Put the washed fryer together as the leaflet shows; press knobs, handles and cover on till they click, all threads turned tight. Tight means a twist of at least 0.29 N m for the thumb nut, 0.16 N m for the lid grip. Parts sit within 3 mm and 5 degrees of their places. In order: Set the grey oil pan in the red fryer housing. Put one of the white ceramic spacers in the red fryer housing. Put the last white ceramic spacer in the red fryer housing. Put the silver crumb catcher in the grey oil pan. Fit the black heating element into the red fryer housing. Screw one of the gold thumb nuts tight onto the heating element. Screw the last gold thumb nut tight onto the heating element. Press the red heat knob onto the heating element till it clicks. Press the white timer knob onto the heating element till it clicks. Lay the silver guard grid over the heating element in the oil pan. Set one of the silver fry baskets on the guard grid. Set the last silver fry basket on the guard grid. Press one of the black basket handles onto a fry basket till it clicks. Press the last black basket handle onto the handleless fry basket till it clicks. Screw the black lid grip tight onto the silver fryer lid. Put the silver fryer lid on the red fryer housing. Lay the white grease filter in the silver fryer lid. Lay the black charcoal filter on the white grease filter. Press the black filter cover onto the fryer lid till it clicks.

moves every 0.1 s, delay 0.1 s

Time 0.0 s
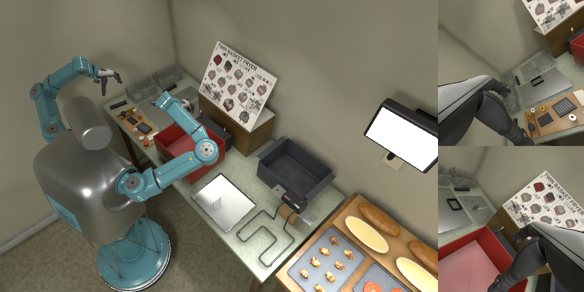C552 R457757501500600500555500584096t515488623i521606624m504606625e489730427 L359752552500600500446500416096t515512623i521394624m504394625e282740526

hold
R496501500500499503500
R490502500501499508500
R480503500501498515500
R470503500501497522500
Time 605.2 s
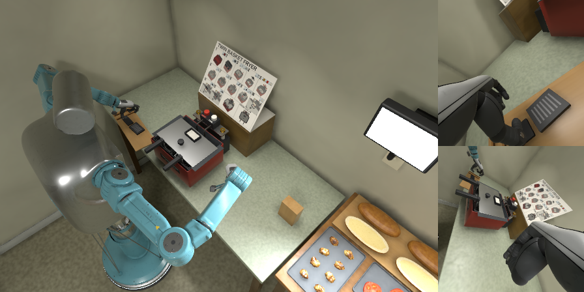C552 R513749403500600500498500600000t521544581i517548624m506544575e470708325 L366813560500600499426500433030t516484607i516422608m506457574e296717531

L478518513
hold
L500500500
hold
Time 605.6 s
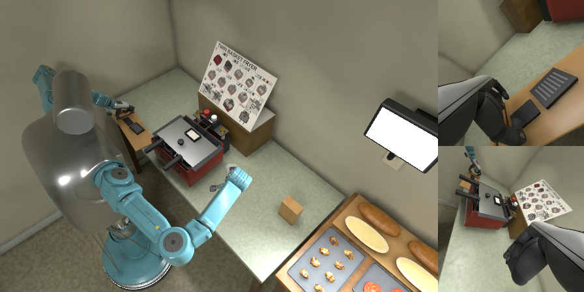C552 R513749403500600500498500600000t521544581i517548624m506544575e470708325 L358820564500600499425500434030t516484607i516422608m506457574e295718530

L500500500
L501501500
L501504500
L500509500501500500500
L500517501
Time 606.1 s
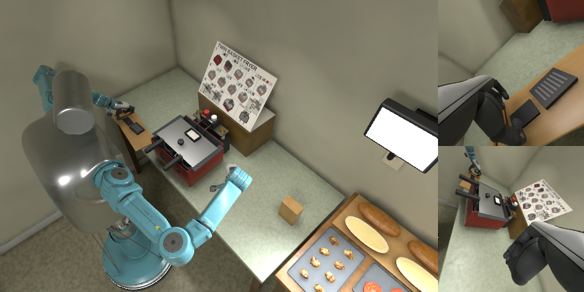C552 R513749403500600500498500600000t521544581i517548624m506544575e470708325 L358820564500600499425500434030t516484607i516422608m506457574e295718531

L500522501
L500522500
L500518500e509510503
L500510500
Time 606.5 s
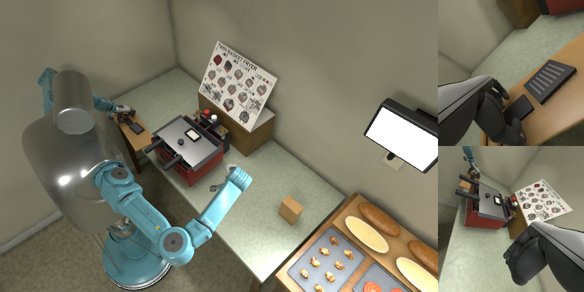C552 R513749403500600500498500600000t521544581i517548624m506544575e470708325 L358828565500600500425500434030t516484607i516422608m506457574e299724532

hold
hold
Lt500498500i500502500
Lt501492500i501508500
L500500500t500493500i500503500
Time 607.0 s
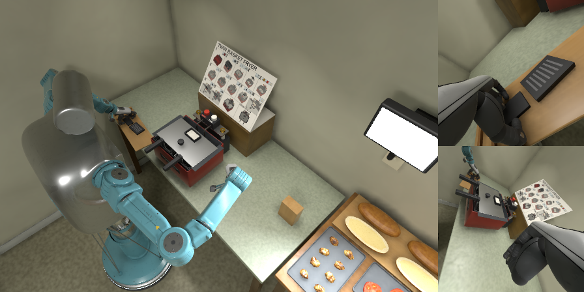C552 R512749403500600500498500600000t521544581i517548624m506544575e470708325 L358831564500600500425500434029t516484607i516422608m506457574e300725532

Lt500497499i500503499m500500499
Lt500496498i500503498m500500497
Li501505498
Lm500500497
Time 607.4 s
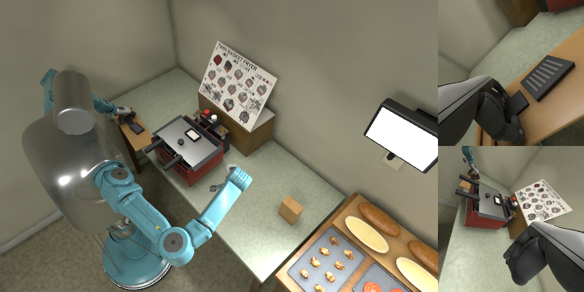C552 R513749403500600500498500600000t521544581i517548624m506544575e470708325 L358831564500600500425500434022t516479606i516426607m506457573e300725532

L500498500t501496499i501505499m500500497
L500495500m500500497
L500489500m500500497
L500483500m500500497
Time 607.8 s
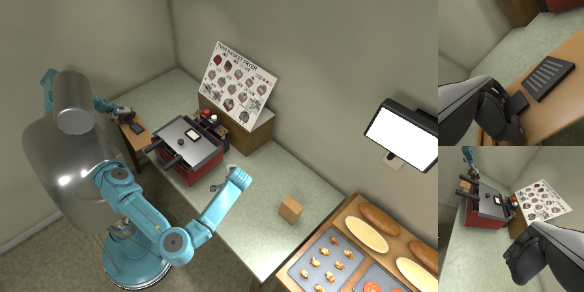C552 R513749403500600500498500600000t521544581i517548624m506544575e470708325 L358830565500600500425500434021t517478606i517427607m507457569e300724532

L500479500
L499480500m500500497
L500487500
hold
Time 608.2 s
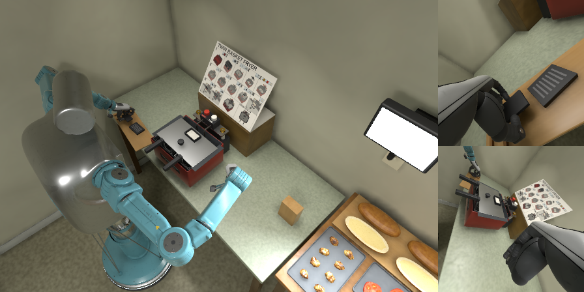C552 R513749403500600500498500600000t521544581i517548624m506544575e470708325 L358822565500600501425500434021t517478606i517427607m507457566e296719531

Lm500499498
hold
L501499499
L506495496
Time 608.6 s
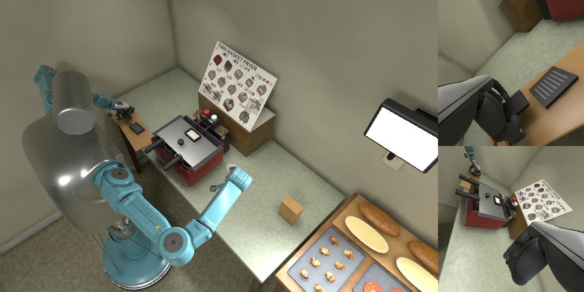C552 R513749403500600500498500600000t521544581i517548624m506544575e470708325 L358821565500600500425500434021t517478606i517427607m507456563e296718531

L514490492
L525481485
L535474479
L540470476500499500500
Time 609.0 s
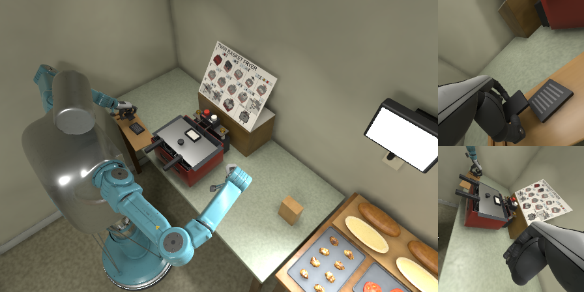C552 R512749403500600500498500600000t521544581i517548624m506544575e470708325 L366815560500600500425500434022t517478606i517427607m507456563e296718531

L541470476
L542471476
L542472475e523500512
L542472475e527500513
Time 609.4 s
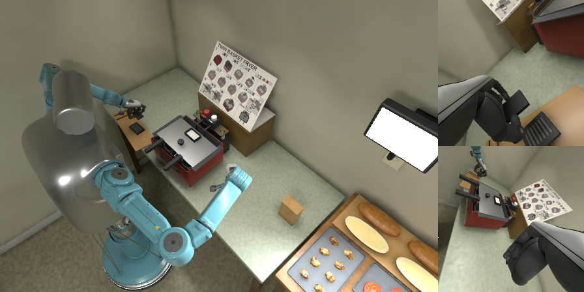C552 R512749403500600500498500600000t521544581i517548624m506544575e470708325 L383803549500600501426500433022t517478606i517427607m507456563e301718534

L543472475e532500514
L543473475e536499514
L543472475
L543475475500499499500
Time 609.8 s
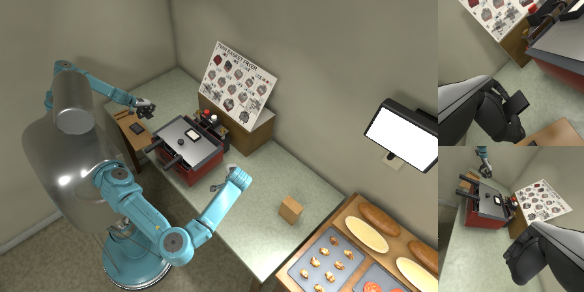C552 R513749403500600500498500600000t521544581i517548624m506544575e470708325 L401791539500600501426500433022t517478606i517427607m507456563e314718540

L544479474
L546485473
L548490472e557501501
L549493472e559501496
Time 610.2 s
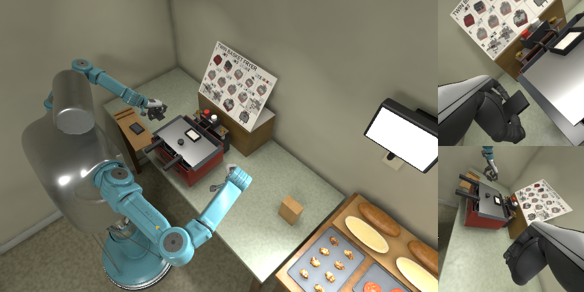C552 R512749403500600500498500600000t521544581i517548624m506544575e470708325 L421783527501600500426501432022t517478606i517427607m507456563e334718543

L549494472e558502491
L548495471e556503486
L548496471500499499500e553503482
L548498471e551503478
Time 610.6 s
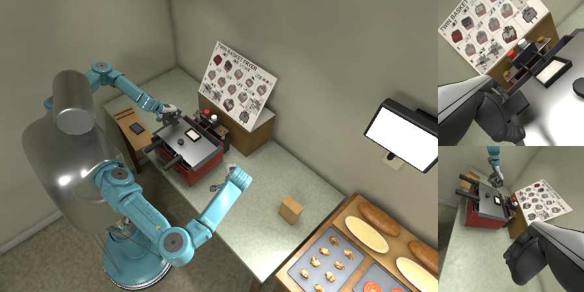C552 R513749403500600500498500600000t521544581i517548624m506544575e470708325 L441780515500600500427501432022t517478606i517427607m507456563e359719539

L548501472e549505474
L547508473e545508471
L542513475e538510470
L525510484
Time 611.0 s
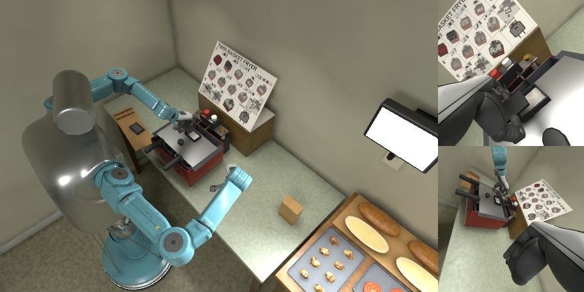C552 R513749403500600500498500600000t521544581i517548624m506544575e470708325 L461782503501600500427501431022t517478606i517427607m507456563e380721528

L509504495
hold
hold
hold
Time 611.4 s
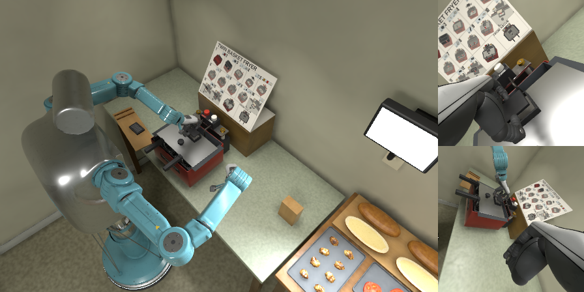C552 R512749403500600500498500600000t521544581i517548624m506544575e470708325 L466784501501600500427501431022t517478606i517427607m507456563e386723523

hold
L499500500499500500500
hold
L500502500
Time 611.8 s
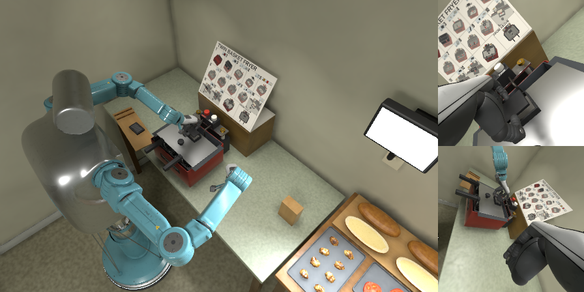C552 R513749403500600500498500600000t521544581i517548624m506544575e470708325 L465784501501600500427501431022t517478606i517427607m507456563e386723523

L501505500
L500507500
L500507500
L500504500
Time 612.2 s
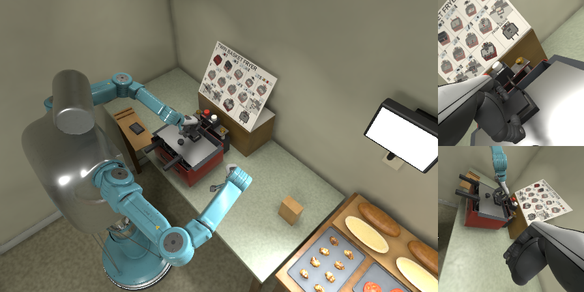C552 R513749403500600500498500600000t521544581i517548624m506544575e470708325 L466786501501600499427500432022t517478606i517427607m507456563e386724523

hold
hold
L500501500
L500503500500500501500
hold
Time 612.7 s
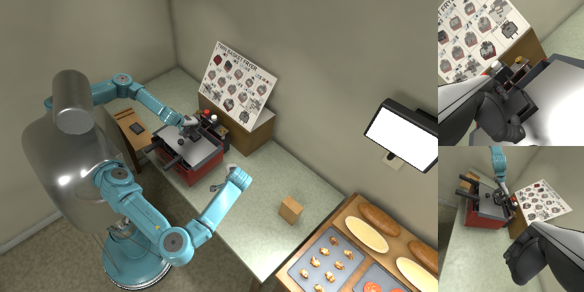C552 R513749403500600500498500600000t521544581i517548624m506544575e470708325 L466787501501600500427500432022t517478606i517427607m507456563e386725523

hold
Li500503500
Lt500499500i500501500
Lt500501500i500499500
Lt500502500
Lt500502500i500498500
Lt499503500i500497500
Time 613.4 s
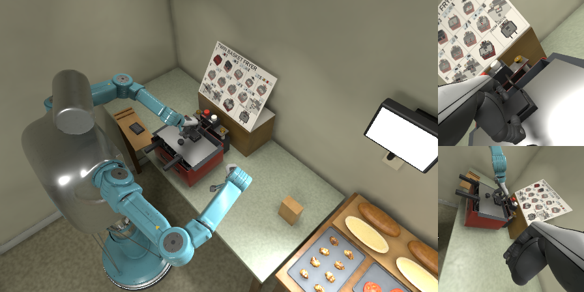C552 R512749403500600500498500600000t521544581i517548624m506544575e470708325 L466787500500600500427500432023t517479606i517427607m507456563e386725522

hold
hold
hold
L500498500t500501500
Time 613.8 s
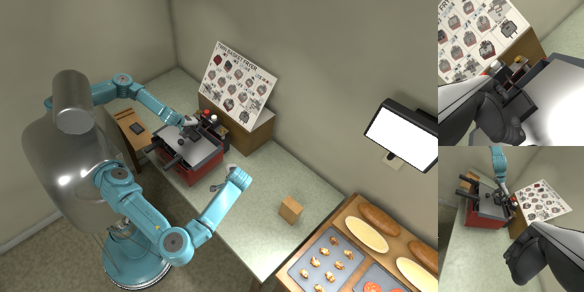C552 R513749403500600500498500600000t521544581i517548624m506544575e470708325 L466787501500600500427500432027t516482606i517424606m507456563e386725522

L500493500
L500479500m500501502
L500469500m500501506
L500476500i499500501m500501508
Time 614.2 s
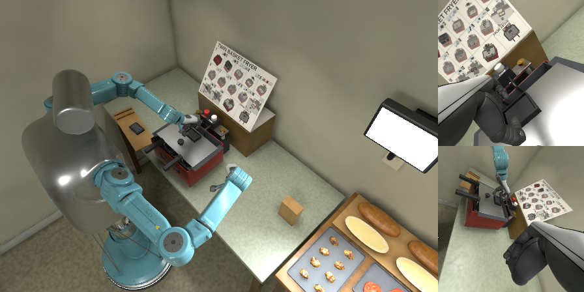C552 R513749403500600500498500600000t521544581i517548624m506544575e470708325 L466781501500600500427500431027t516482606i517424607m507456564e386723523

Lm500501507
Lm500500506
hold
Lt500501500
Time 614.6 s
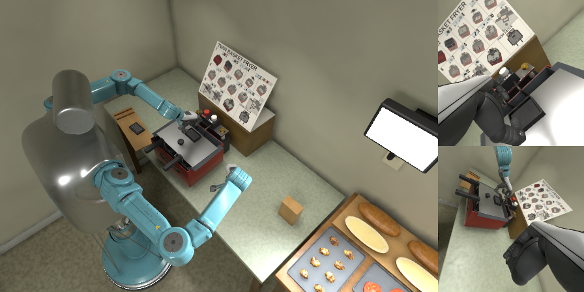C552 R513749403500600500498500600000t521544581i517548624m506544575e470708325 L466777501500600500427500432026t516482606i516424608m507457573e386720524

Lt501502504i500497506m499500505
Lt503509513i500488514m499498521
Lt501519517i502477516m498478542
Lt498526512i504476509m498445545
Lt499520505i505485503m499446530
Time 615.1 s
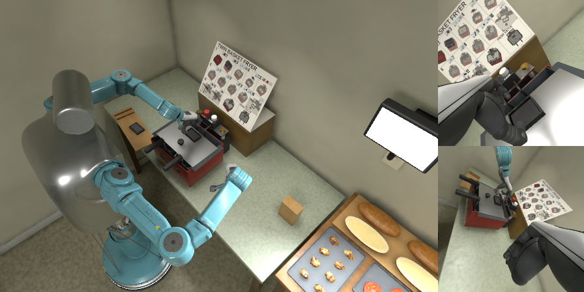C552 R513749403500600500498500600000t521544581i517548624m506544575e470708325 L466777501500600500427500432043t518491619i516410622m505455596e386720524

Lt499512500i504494500m500462511
Lt499505499m500480500
hold
L499500501t499497501i500502501m500501499
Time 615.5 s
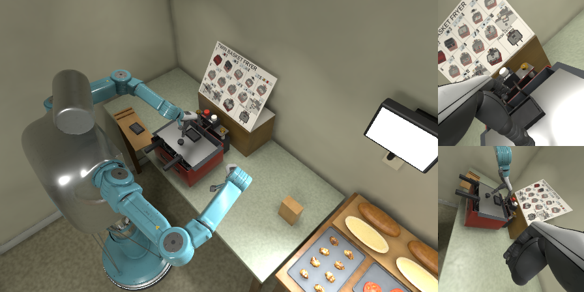C552 R513749403500600500498500600000t521544581i517548624m506544575e470708325 L466777501500600500427500432096t516512623i521394624m504399626e386720524

L492499504t499491501i500508501m500511499e494496506
L482499509t500489501i500512501m500512500e486495513
L469499517500499500500t500489500i500513500m500511500e473496521
L457501523t500496500i500504500m500505500e461498526
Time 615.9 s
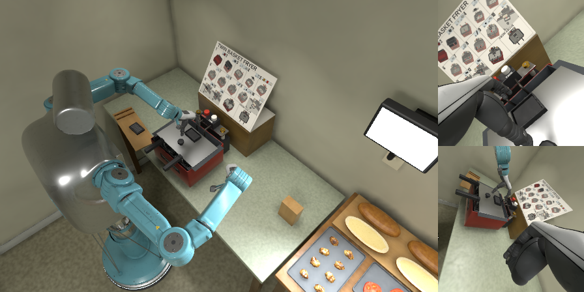C552 R513749402500600500498500600000t521544581i517548624m506544575e470708325 L462777502500600500427500432086t515504624i521403626m504405625e383719526

L451504525t500495500i500504500m500504500e453499527
L450508525t500494500i500503500e452501523
L451511525t500484500i500510500m500505500e450502519
L452512525500499501500t500497500i500501500m500501500e449502515
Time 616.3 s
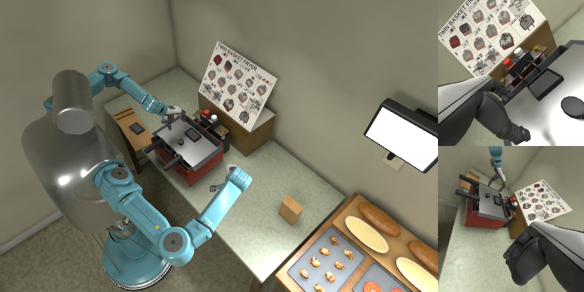C552 R512749403500600500498500600000t521544581i517548624m506544575e470708325 L443779513501600500428500431072t515497624i521410626m504410625e365719537

L452513525t500502500m500499500e448501511
L451514525e446501507
L452517524500499500500t500504500e445502503
L454521524e447502499
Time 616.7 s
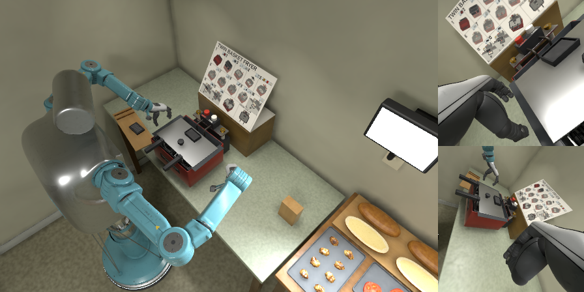C552 R513749403500600500498500600000t521544581i517548624m506544575e470708325 L422784523500600500428500430067t515494624i521412626m504411625e342719542

L455524523e451501495
L456526523
L457528522
L457529522
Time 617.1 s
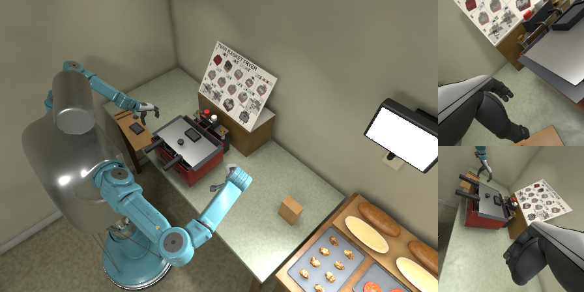C552 R513749403500600500498500600000t521544581i517548624m506544575e470708325 L403794533501600500429500430069t515495624i521411626m504411625e320720541

L458530522500499500500
L459532522
L460533521
L464531519
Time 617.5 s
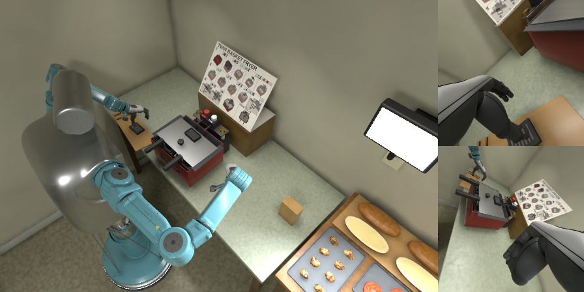C552 R513749403500600500498500600000t521544581i517548624m506544575e470708325 L385807543501600500429500429069t515495624i521411626m504411625e305720536

L477520511
hold
hold
L501500500
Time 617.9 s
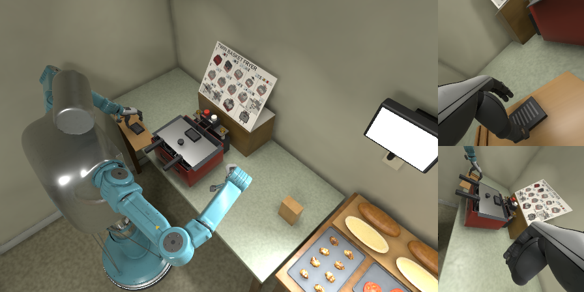C552 R512749403500600500498500600000t521544581i517548624m506544575e470708325 L375815548501600500429500429069t515495624i521411626m504411625e301721533

hold
L500504500501499501500
L501509500
L501517500
